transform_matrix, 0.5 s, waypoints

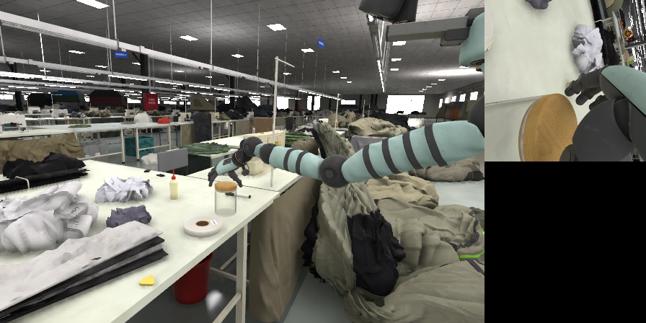R 785 -215 130, 22 -48 -85, 93 37 3, 96, tips 15 -18 120, 27 111 121, 5 111 123, -17 112 119, -41 106 100. Base. Camera 210 731 453, 46 -87 -20, -88 -47 2
matrix: -0.297 0.929 0.222 0.785 0.793 0.370 -0.484 -0.215 -0.532 0.032 -0.846 0.130; gripper: 0.096; thumb: 0.015 -0.018 0.120; index: 0.027 0.111 0.121; middle: 0.005 0.111 0.123; ring: -0.017 0.112 0.119; little: -0.041 0.106 0.100
base: 0.000 0.000 0.000

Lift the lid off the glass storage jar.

matrix: -0.296 0.929 0.224 0.785 0.793 0.370 -0.485 -0.217 -0.533 0.034 -0.846 0.128; thumb: 0.015 -0.015 0.122; index: 0.026 0.104 0.125; middle: 0.005 0.107 0.125; ring: -0.016 0.107 0.120; little: -0.040 0.102 0.103
